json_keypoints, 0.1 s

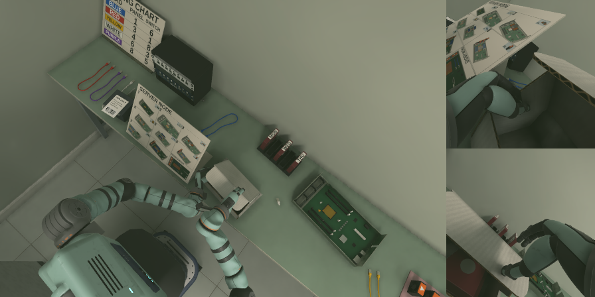R 495 -61 1061, 49 -2 -87, 87 -4 49, 49, tips 13 6 105, 18 68 105, 3 68 105. L 539 97 953, 95 -23 -19, -24 -97 0, 0, tips 11 -34 104, 15 -44 104, 1 -43 105. Base. Camera 197 -113 2149, 35 19 -92, 67 -73 10
{"right": {"points": [435.8, -58.8, 1165.5, 465.2, -59.9, 1044.2, 524.8, -62.9, 1078.1], "thumb": [13.3, 6.4, 104.8], "index": [17.6, 67.6, 105.3], "middle": [3.4, 67.7, 105.4]}, "left": {"points": [424.4, 125.2, 975.9, 536.5, 87.6, 953.3, 541.3, 107.1, 953.3], "thumb": [11.1, -33.7, 104.0], "index": [15.3, -43.6, 104.1], "middle": [1.4, -43.3, 104.8]}, "base": [0.0, 0.0, 0.000]}

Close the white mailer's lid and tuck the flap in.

{"right": {"points": [435.8, -58.6, 1163.9, 463.9, -59.8, 1041.7, 526.5, -62.8, 1077.5], "thumb": [12.3, 3.4, 104.8], "index": [18.2, 67.6, 105.4], "middle": [3.5, 68.2, 105.3]}, "left": {"points": [424.7, 125.4, 976.2, 536.7, 87.3, 953.6, 541.6, 107.3, 953.6], "thumb": [16.1, -58.4, 92.2], "index": [16.6, -29.9, 97.3], "middle": [3.8, -34.5, 100.7]}}
